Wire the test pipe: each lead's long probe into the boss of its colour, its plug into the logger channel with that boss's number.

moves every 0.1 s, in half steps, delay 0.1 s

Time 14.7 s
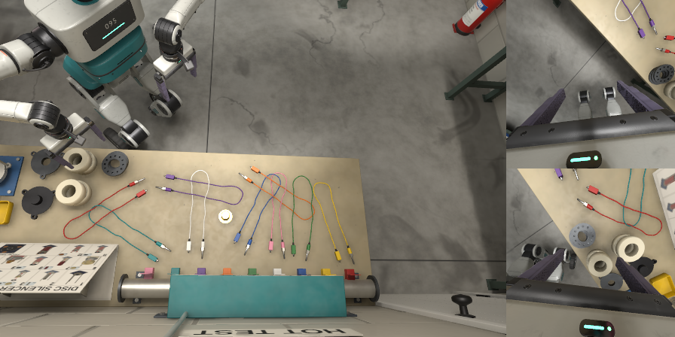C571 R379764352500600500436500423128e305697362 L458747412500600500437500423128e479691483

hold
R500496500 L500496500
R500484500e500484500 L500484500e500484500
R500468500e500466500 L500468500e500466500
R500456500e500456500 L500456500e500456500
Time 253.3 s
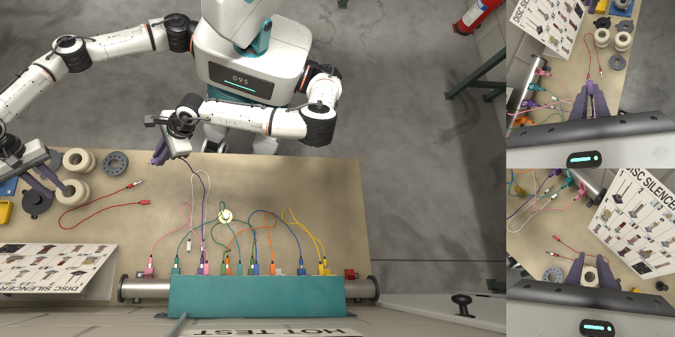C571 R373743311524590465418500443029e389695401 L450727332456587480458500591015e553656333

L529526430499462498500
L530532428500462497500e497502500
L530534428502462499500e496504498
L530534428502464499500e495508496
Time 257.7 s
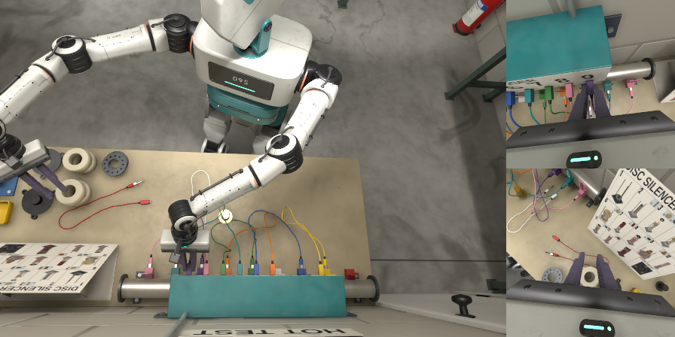C571 R373743311524591465418500443029e389695401 L476754255500589455400500500015e539683325

hold
L499498498
L500500487
L501500479
L501500472
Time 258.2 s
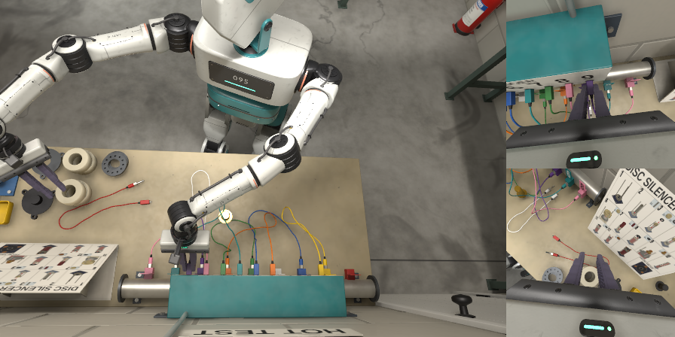C571 R373743311524590465418500443029e389695401 L476754255500590456400500500015e537685326

L501500469
L501502472
L501502482
L501502492
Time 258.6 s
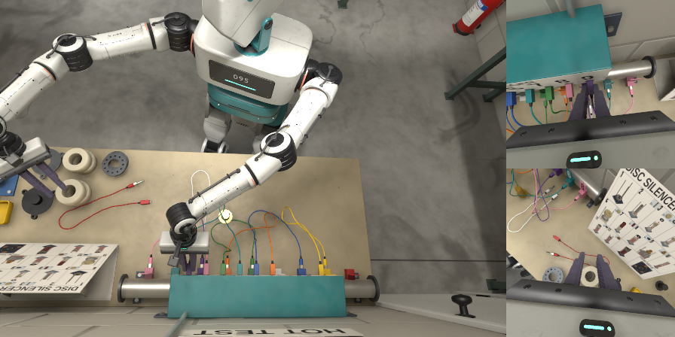C571 R373743312524590465418500443029e389695401 L476754255501591458400501500015e536686327

L502502499e515480496
L501500502
L500500503
hold
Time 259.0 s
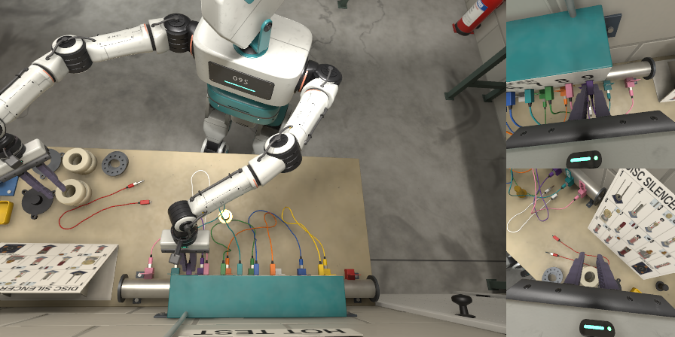C571 R373743311524590465418500443029e389695401 L476754255500589455400500500015e538684326

hold
L500500503502500499514
hold
hold
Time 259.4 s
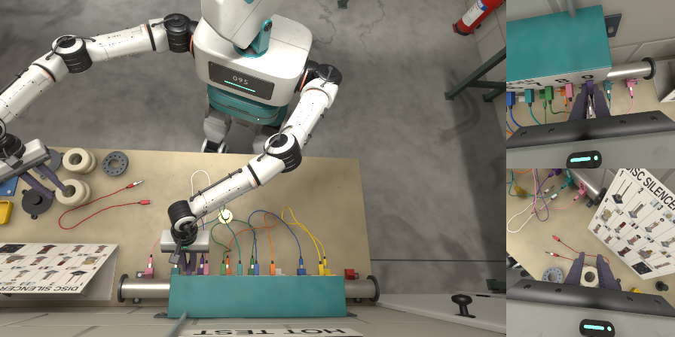C571 R373743311524590465418500443029e389695401 L476754255500590456400500500017e538684326

hold
R500500503 L501486504
R499502506 L501464517
R501502507500498500500 L499450528
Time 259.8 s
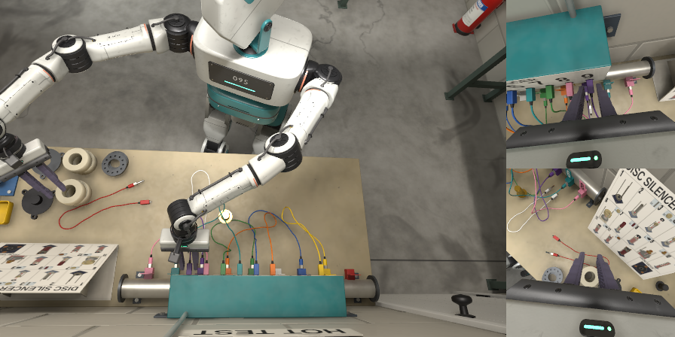C571 R373743311524591465418500443029e389695401 L476752257500590456400500500029e538683326

R500504510 L500448533
R501504512500496500500 L501464537500506500500
R501504512500496500500 L502488544501514502500e537460499
R501504512500496500500 L503510553503524500500
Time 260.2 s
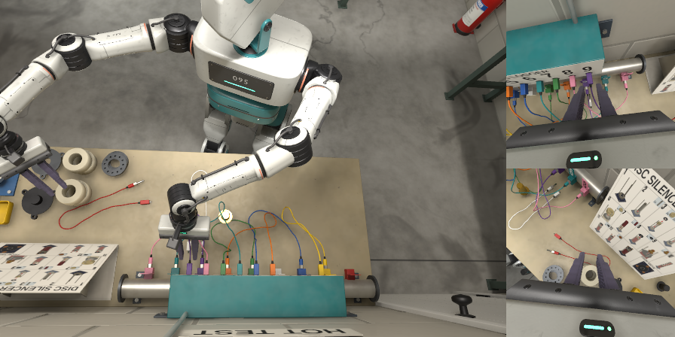C571 R373744314525591466419500441029e388696403 L476743266497589455400500505029e545672326

R501506514500496500500 L503524563504532499500
R501506517500494500500 L502530572504536499500
R500506520500494500500 L503532576503538500500e545484493
R502508522500494500500 L503534576502538499500e539486495
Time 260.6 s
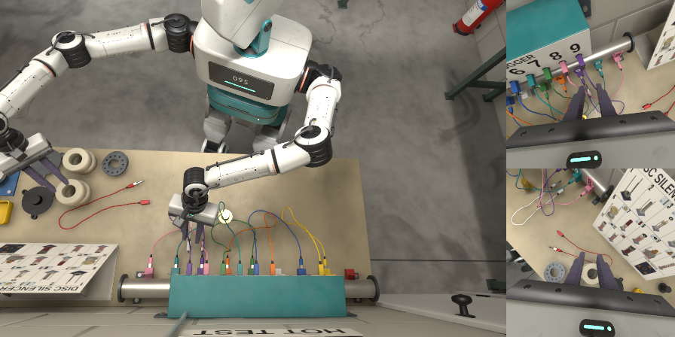C571 R373745317526591467422500438029e387697407 L477749281486590459405500531029e556667325

R502508522500494500500 L505534575503538498500e534494494
R502508522500492500500 L502534574504538499500e531500494
R501510524500492500500 L504532573504538499500e526502495
R501508524500492500500 L503532576503538498500
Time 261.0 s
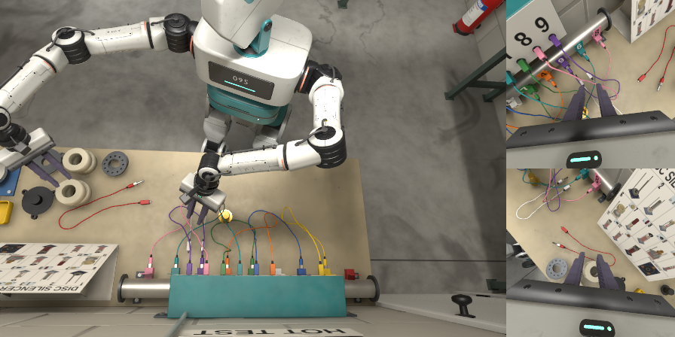C571 R374747322528591468425500434029e386697410 L477756295477591465416500554029e562666324

R500508523500492500500 L503532576503538498500
R500508523502494499500 L502532574503538498500
R502508522502494499500 L504534573503538498500
R503508520500494500500 L505534575503538498500e500506497
